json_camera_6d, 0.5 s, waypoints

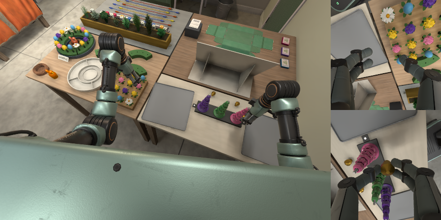R 404 34 693, 0 44 90, -60 72 -35, 18, tips 0 -17 145, 12 17 146, -12 19 146. L -177 -160 729, 8 36 93, -74 -60 30, 50, tips 0 34 146, 12 -33 147, -12 -33 147. Base. Camera 815, 0 -44 -90
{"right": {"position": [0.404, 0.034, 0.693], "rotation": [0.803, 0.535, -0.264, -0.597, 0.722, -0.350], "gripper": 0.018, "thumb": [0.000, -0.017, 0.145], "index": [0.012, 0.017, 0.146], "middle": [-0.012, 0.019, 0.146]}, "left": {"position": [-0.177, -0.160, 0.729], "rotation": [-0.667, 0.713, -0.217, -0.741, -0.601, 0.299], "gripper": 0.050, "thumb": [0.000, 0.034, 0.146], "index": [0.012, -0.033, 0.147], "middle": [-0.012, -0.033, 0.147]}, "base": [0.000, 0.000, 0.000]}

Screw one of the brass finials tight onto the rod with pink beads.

{"right": {"position": [0.436, -0.029, 0.689], "rotation": [0.924, 0.345, -0.165, -0.382, 0.833, -0.401], "gripper": 0.003, "thumb": [0.000, -0.005, 0.140], "index": [0.012, 0.009, 0.144], "middle": [-0.012, 0.009, 0.143]}, "left": {"position": [-0.177, -0.160, 0.730], "rotation": [-0.667, 0.713, -0.217, -0.741, -0.601, 0.299], "gripper": 0.050, "thumb": [0.000, 0.034, 0.146], "index": [0.012, -0.032, 0.147], "middle": [-0.012, -0.032, 0.146]}, "base": [0.000, 0.000, 0.000]}
